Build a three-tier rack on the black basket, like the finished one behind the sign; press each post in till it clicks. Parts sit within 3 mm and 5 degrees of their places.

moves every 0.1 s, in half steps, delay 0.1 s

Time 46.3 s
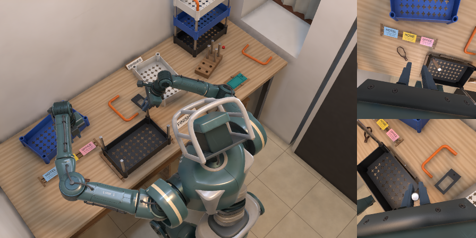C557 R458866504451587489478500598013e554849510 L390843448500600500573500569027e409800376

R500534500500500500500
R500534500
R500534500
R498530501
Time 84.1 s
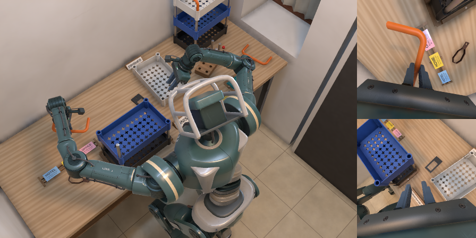C557 R493837519451586490480500598027e584829537 L374869472501600500499500400013e405814404

R558520591500516500500
R559520593500516500500
R559520593500514500500
R558520591501514497500
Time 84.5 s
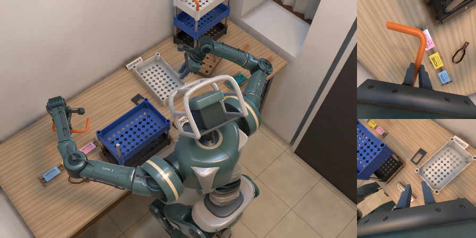C557 R506841540450586495492500600027e601827531 L374869472501600500499500400013e405814404

R558522591501516497500
R558522591500516500500
R558520591500516500500
R557520592500516500500
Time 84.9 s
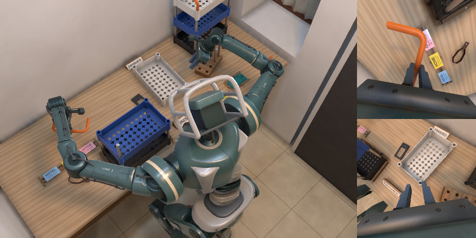C557 R519846560450587501503501600027e609824527 L374869472501600500499500400013e405814404

R557522592500516500500
R559522593502516499497
R558520591502516499500
R558520591500516500500
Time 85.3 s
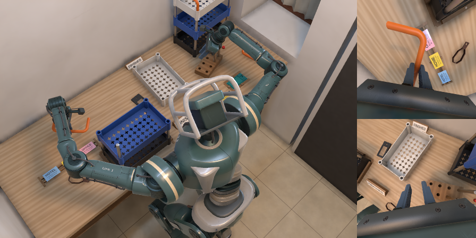C557 R532850580450587507515500599024e610824526 L374869472501600500499500400013e405814404

R558522591500516500500
R555528586502516499500
R545538571502514499500e480510513
R530542552502512499500e485508510
